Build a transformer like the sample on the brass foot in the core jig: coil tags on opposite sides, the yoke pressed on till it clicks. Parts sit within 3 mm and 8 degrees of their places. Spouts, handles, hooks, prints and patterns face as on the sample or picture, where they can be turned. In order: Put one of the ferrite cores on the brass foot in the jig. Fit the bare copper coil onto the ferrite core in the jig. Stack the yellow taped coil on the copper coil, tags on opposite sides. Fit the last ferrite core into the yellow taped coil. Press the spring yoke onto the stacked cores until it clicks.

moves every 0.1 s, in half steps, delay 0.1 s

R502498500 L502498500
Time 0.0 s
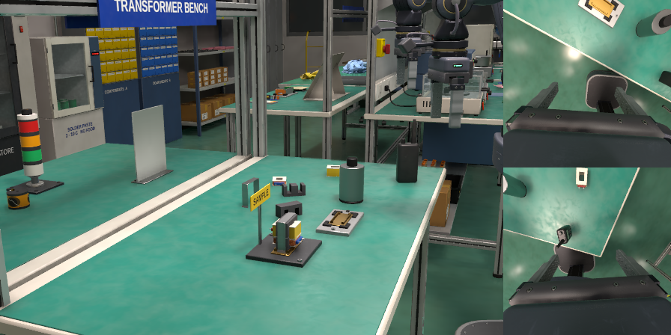C514 R606543647500600500502500600110e674459676 L596550536500600500501500600110e668461523

B502502500
B506509499
B512518499
B517526499
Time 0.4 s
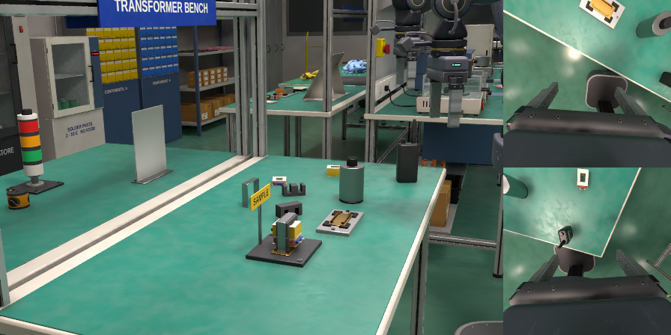C514 R604543645500600500502500600110e673459674 L595549534500600500502500600110e666461521

B523534498
B527541497
B531546497
B534550497
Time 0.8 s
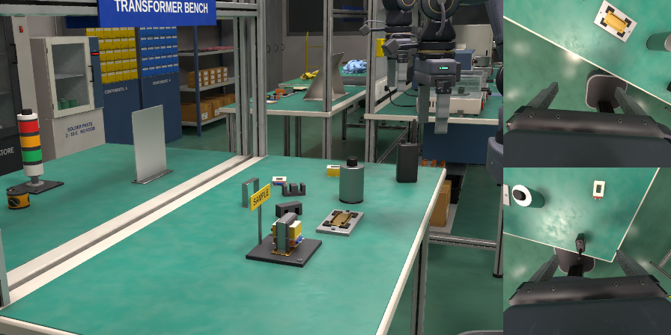C514 R594543630500600500502500600110e664459660 L583549519500600500502500600110e656461507

B536553497
B538556497
L502500498 B537556497
B536554497
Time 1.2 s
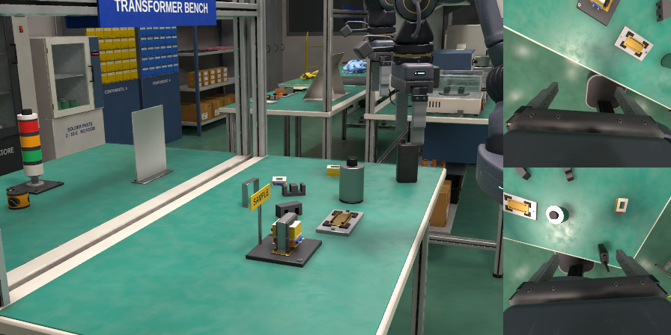C514 R577543607500600500503500600110e648459638 L566550496500600500503500600110e639461485

B535552497
B532547497
B528542497
B524535497
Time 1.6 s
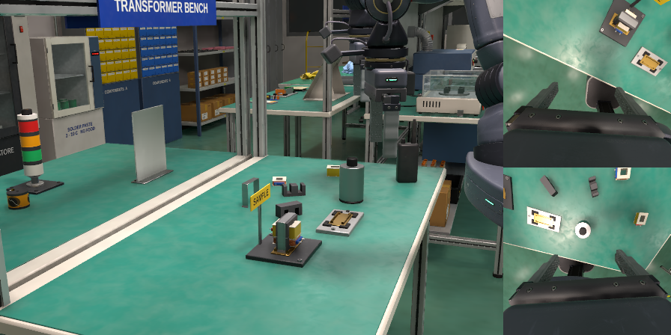C514 R562543587500600500504500600110e633459616 L550550476500600500504500600110e623461463

B519528498
B514521499
B507512500
hold
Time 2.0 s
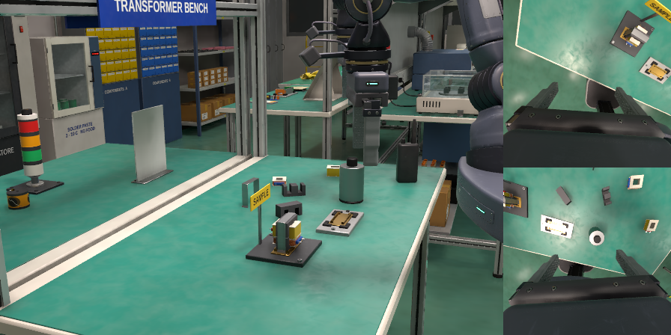C514 R555543576500600500505500600110e624459604 L542550465500600500505500600110e613461451

hold
hold
hold
hold
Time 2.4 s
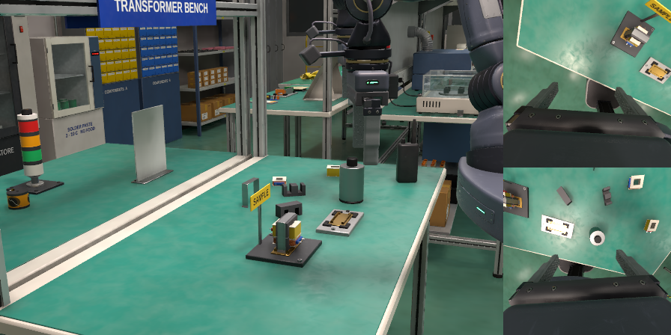C514 R555543576500600500505500600110e624459603 L542549465500600500505500600110e613461450

R502500500
hold
hold
R494506506500502500467
R485514513500504500500
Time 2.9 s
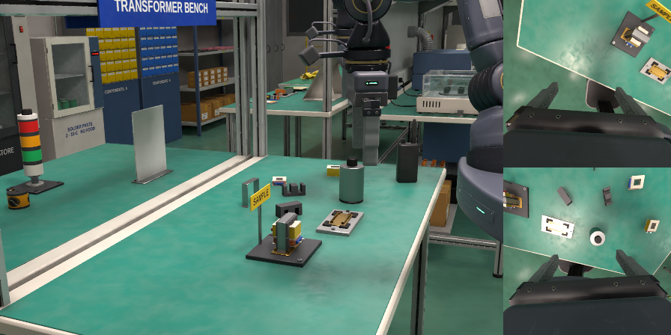C514 R554543576500600500505500600110e624459603 L542550465500600500505500600110e613461450

R473526524500514500500
R466534530500526500500
R464534530500534500500
R466532528500538502500
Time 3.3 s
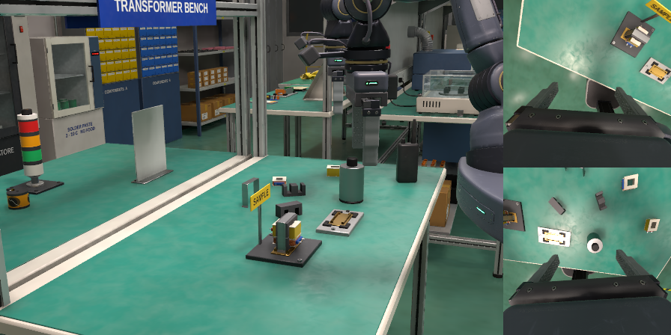C514 R548550581501600500519500598110e618461603 L542550465500600500505500600110e613461450

R469532526500538502500
R470534528500538502500
R468534526500538500500
R469534526500538500500
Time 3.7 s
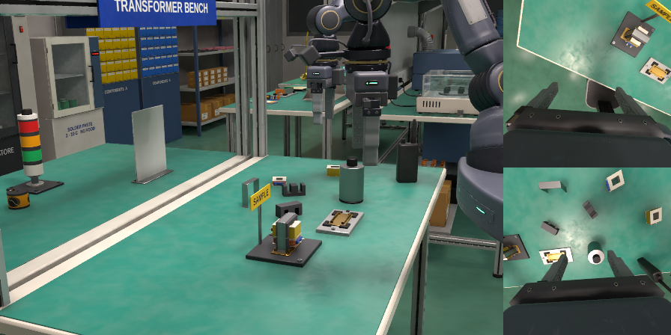C514 R541557587500600500546500589077e610463602 L542550465500600500505500600110e613461450

R470536526500538502500
R471536524502536502500
R473538522500536500500
R475540522500538500500
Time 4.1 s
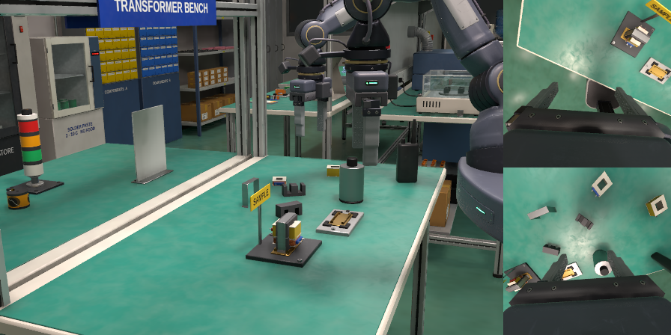C514 R534566593500600500569500572077e602467601 L542550465500600500505500600110e613461450

R477540521500538500500
R479542519500536502500
R481546517500538502500
R485548515500538500500
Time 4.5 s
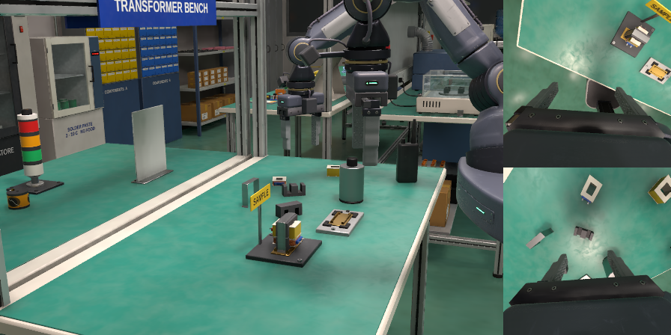C514 R528575597500600500587500549077e594472600 L542550465500600500505500600110e613461450

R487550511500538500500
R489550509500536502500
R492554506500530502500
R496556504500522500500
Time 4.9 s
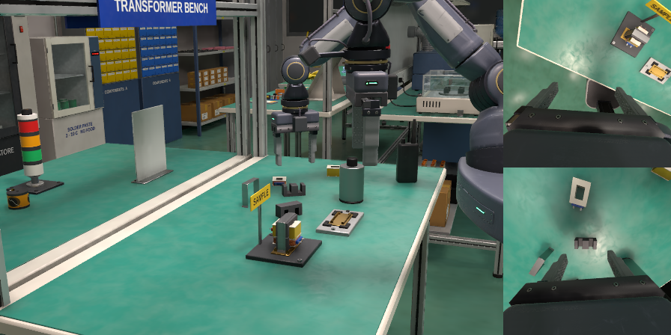C514 R525587600500600500597500523077e586477598 L542550465500600500505500600110e613461450

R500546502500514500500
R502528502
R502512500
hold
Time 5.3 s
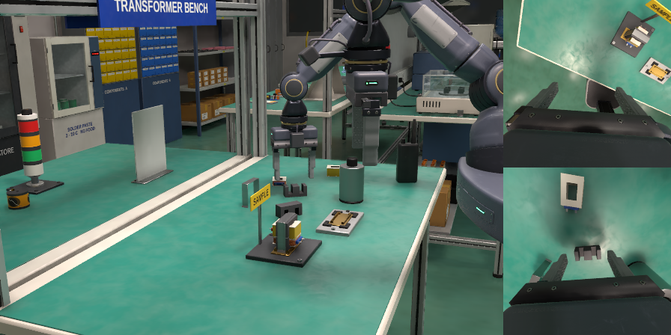C514 R525596600500600500599500515077e581482598 L542550465500600500505500600110e613461450

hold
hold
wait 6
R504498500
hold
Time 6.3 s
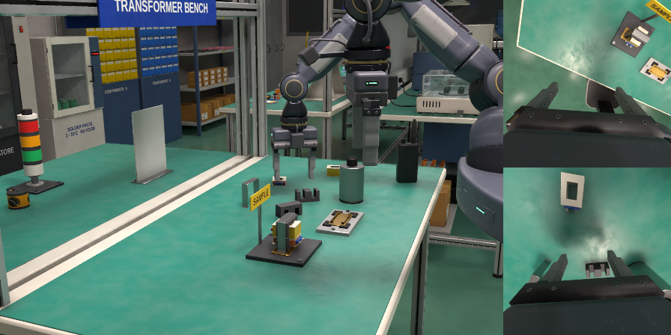C514 R525595600500600500599500515077e581482598 L542550465500600500505500600110e613461450

hold
hold
R506496492
R513492481
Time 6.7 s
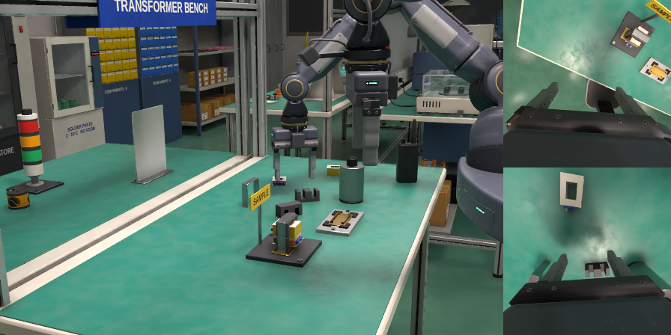C514 R525595600500600500599500515077e581482598 L542550465500600500505500600110e613461450

R522488463500498500500
R529488450
R529498452
R524514463500498500500
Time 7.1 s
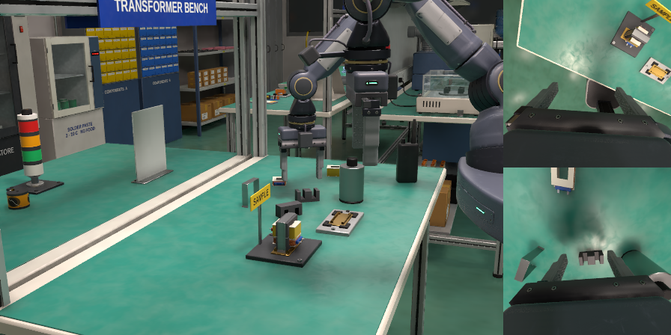C514 R530593591500600500599500516077e584478594 L542550465500600500505500600110e613461450

R513534479
R506546492
R502538500
R502522500
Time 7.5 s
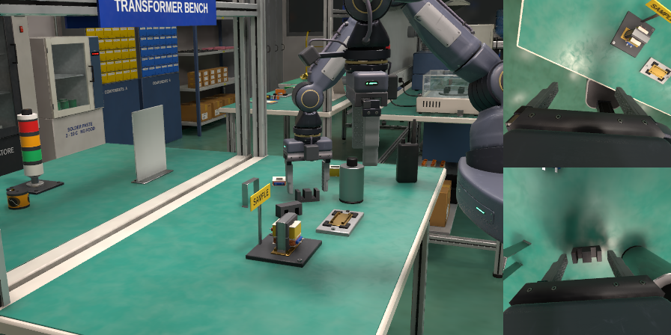C514 R532601587500600500599500517077e581480591 L542550465500600500505500600110e613461450

R502510500
hold
hold
R502498500500500500473
hold
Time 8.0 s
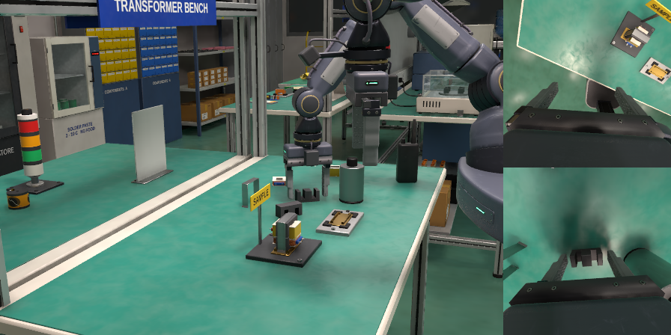C514 R532603587500600500599500517077e579482591 L542550465500600500505500600110e613461450

hold
hold
hold
hold
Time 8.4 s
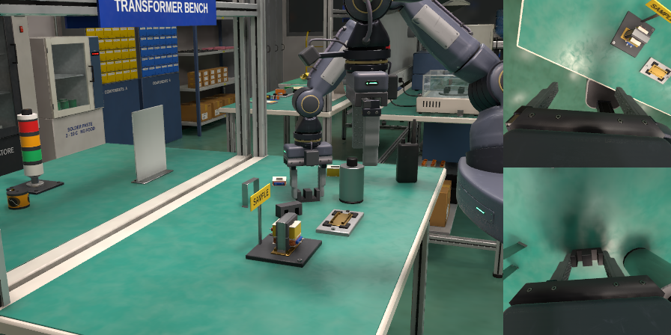C514 R532603587500600500599500517056e579482591 L542550465500600500505500600110e613461450

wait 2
R500488502500500500490
R500474498500498500500
R497458484500492500500e518482501
R494450468500484500500e518480495
R491456454500474502500e511484487
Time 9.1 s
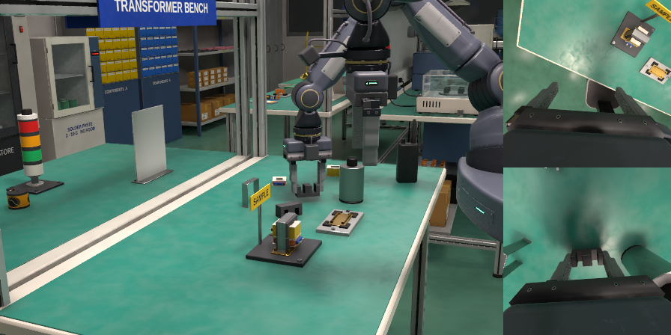C514 R532599586501600500598500519056e582480591 L542550465500600500504500600110e613461450

R493468444500466500500e505492484
R499478442500464500500
R502482440500462500500
R508484439500462500500
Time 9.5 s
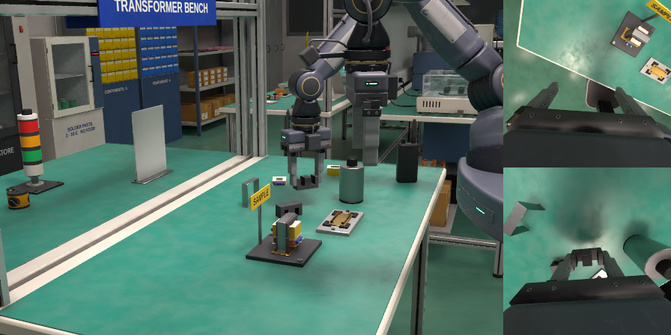C514 R530591575500600500591500541056e584477588 L542550465500600500504500600110e613461450

R512486441500464500500
R520488441500464500500
R525490444500462500500
R531494444498462500500
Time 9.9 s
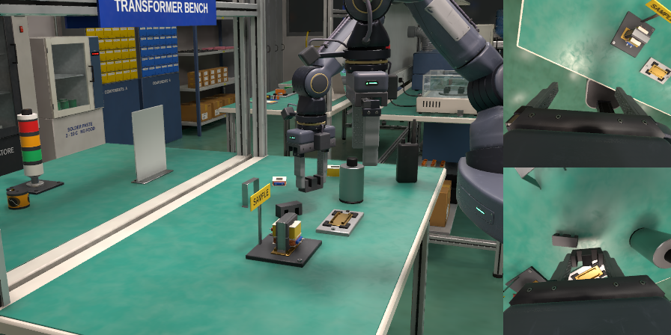C514 R532589562500600500576500565056e584476583 L542550465500600500505500600110e613461450

R535496448498464500500
R539500454500464500500
R541506455500464500500
R540520464500470500500
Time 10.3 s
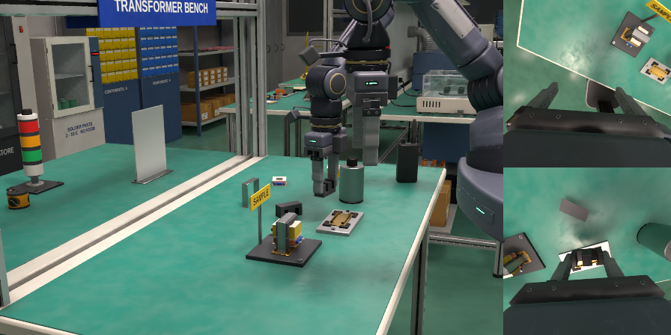C514 R539588550500600500555500584056e586474580 L542550465500600500505500600110e613461450

R534532474500480500500
R523532487500488500500
R508522496
R500510502
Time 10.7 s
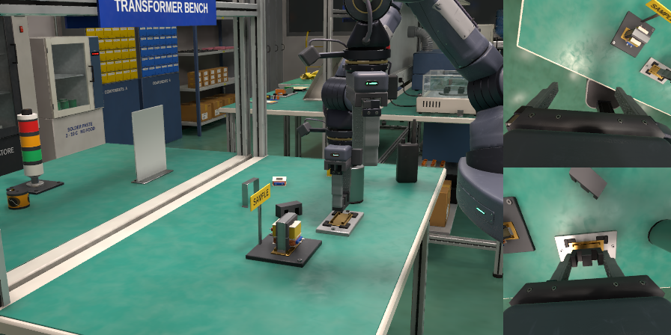C514 R546594544500600500540500592056e584475576 L542550465500600500505500600110e613461450

hold
hold
R502496500
hold
hold
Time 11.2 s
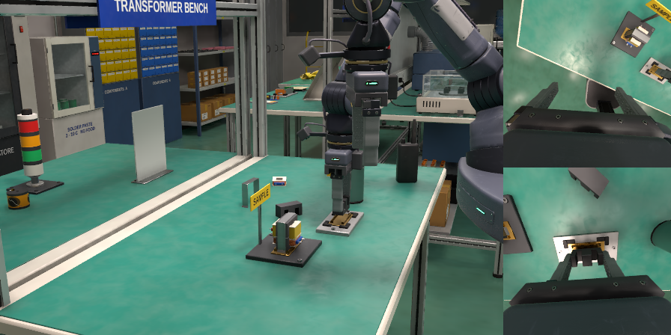C514 R546596544500600500539500592056e584476576 L542550465500600500505500600110e613461450

hold
R502502500
R502508500
R502516500
R500518500
